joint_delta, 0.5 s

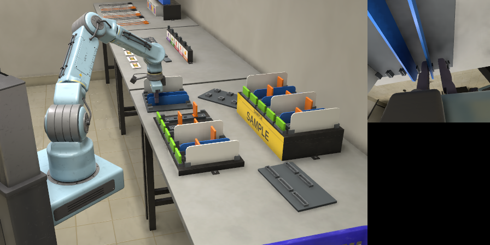R joints -43 55 -43 85 23 66 7, 620 185 43, 0 -1 -100, -60 -80 0, 18. Torso joints 467. Base. Camera -619 -1114 765, 67 61 -42, 67 -74 -1

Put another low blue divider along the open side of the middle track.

R503500502498499505497482 B500500500
